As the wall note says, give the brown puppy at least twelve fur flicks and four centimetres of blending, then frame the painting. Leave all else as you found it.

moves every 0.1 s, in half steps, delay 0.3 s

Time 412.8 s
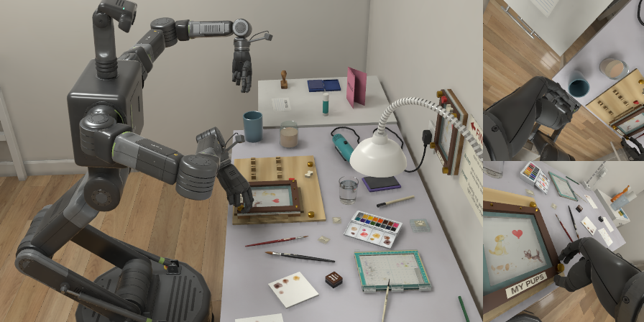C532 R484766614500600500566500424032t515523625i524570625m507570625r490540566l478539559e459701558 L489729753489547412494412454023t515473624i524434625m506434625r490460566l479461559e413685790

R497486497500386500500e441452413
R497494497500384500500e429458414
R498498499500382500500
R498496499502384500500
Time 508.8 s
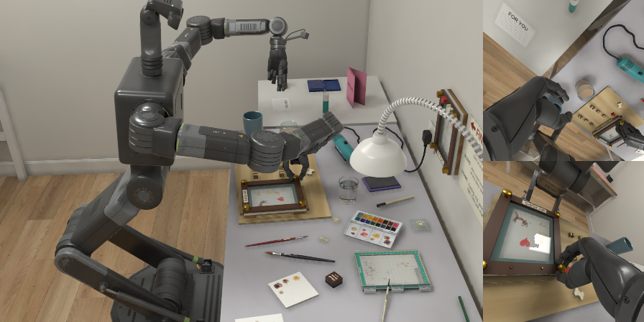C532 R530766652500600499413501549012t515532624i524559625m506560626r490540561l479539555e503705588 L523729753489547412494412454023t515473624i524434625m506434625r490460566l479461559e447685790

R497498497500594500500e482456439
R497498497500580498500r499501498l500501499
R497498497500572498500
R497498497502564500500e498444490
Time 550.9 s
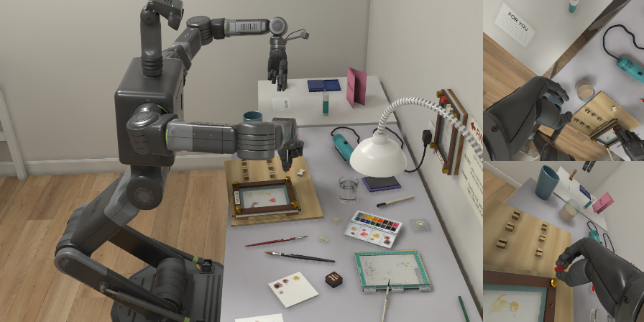C532 R522760659500600499520501598007t514533625i525554626m506556626r490541558l479540553e498682566 L523729753489547412494412454023t515473624i524434625m506434625r490460566l479461559e447685790

R500498473500406500500e514546536
R501498469500392500500e519532557
R501500467500384500500e523520575
R499502467500380500500e524510585
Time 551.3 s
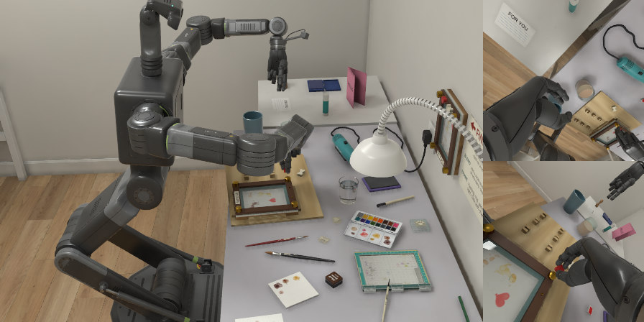C532 R522759655500600500482500598007t514533625i525554626m506556626r490542556l478541551e498692565 L523729753489547412494412454023t515473624i524434625m506434625r490460566l479461559e447685790

R499506467500382500500e520502586
R500504471498400499500e515496573
R501504477498422499500e508494554
R501502485498454499500
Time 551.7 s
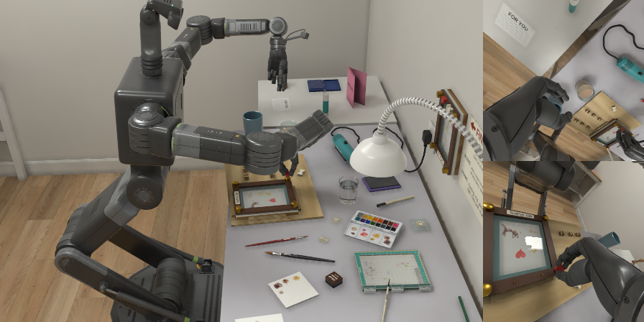C532 R522759648500600501412500548007t514533625i525554626m506556626r490543556l478542551e502697578 L523729753489547412494412454023t515473624i524434625m506434625r490460566l479461559e447685790

R501500494498482499500
R499498496
hold
hold
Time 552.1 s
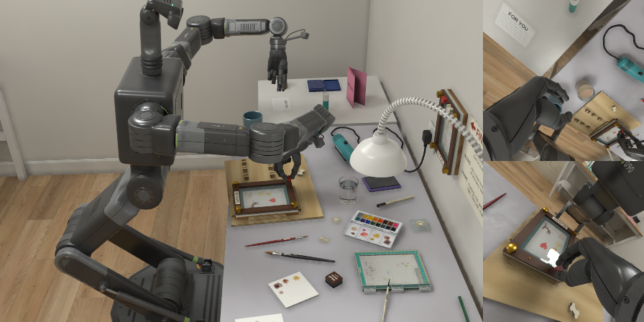C532 R522760644500600501400500494007t514533625i525554626m506556626r490543556l478542551e505696589 L523729753489547412494412454023t515473624i524434625m506434625r490460566l479461559e447685790

hold
hold
Rt502511497i498494497
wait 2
R503514487500498500500
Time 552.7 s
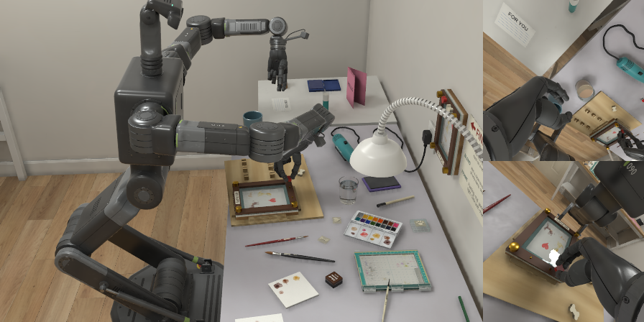C532 R523760644500600500400500492007t514533625i525554626m506556626r490543556l478542551e505696589 L523729753489547412494412454023t515473624i524434625m506434625r490460566l479461559e447685790

R507528476500496500500
R505526478500496500500
R502512489
R498504499
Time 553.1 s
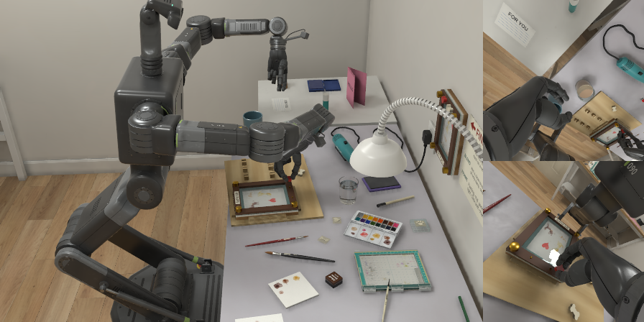C532 R523761643500600500400500492007t515533625i524555625m506556626r490543556l478542551e505697589 L523729753489547412494412454023t515473624i524434625m506434625r490460566l479461559e447685790

hold
R498502499
R497502497
R497502497
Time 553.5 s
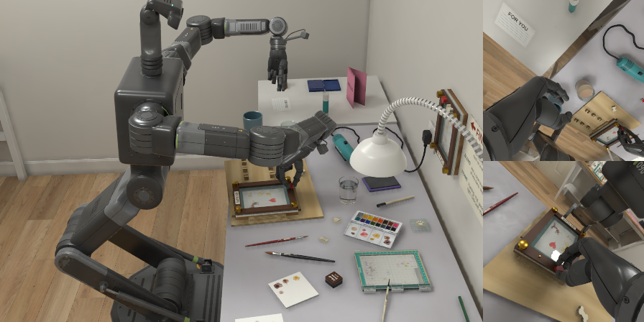C532 R524765641500600500401500490007t515533625i524555625m506556626r490543556l478542551e504699588 L523729753489547412494412454023t515473624i524434625m506434625r490460566l479461559e447685790

R498502499
hold
hold
R500498498t500509498i498495499m500496498
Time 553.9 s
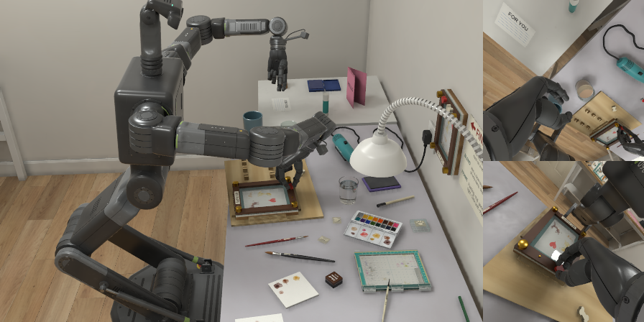C532 R524766641500600500401500490007t515533625i524554625m506555625r490543556l478542551e504699588 L523729753489547412494412454023t515473624i524434625m506434625r490460566l479461559e447685790

Rt500503499i499498499m500499499
Rt500499500i500501500m500501500
R498498499t500499500m500501500
Rt500499500i500502500m500502500
Rt500498500i500502500m500502500
Rt501495500i500507500m500507500r500499501l500499501
